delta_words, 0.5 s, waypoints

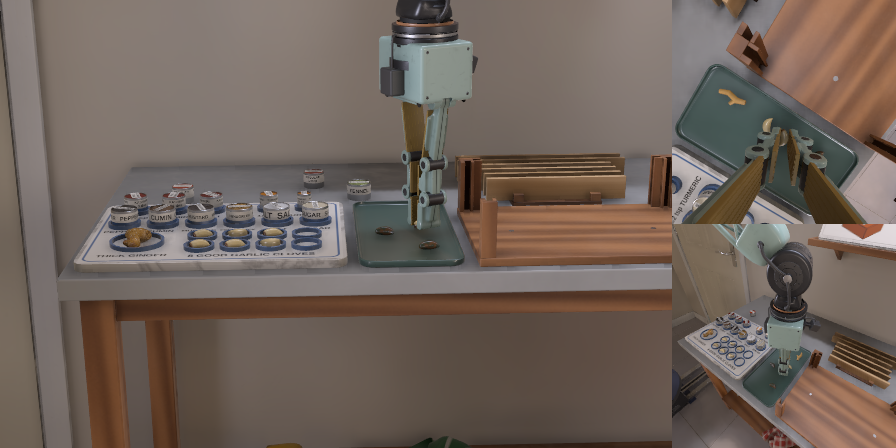R 118 432 1479, 1 100 0, 44 0 -90, 12. Camera 472, 0 29 96, 100 1 0

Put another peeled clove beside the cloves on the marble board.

R left 71 up 25 near 29 cw 9 close 2
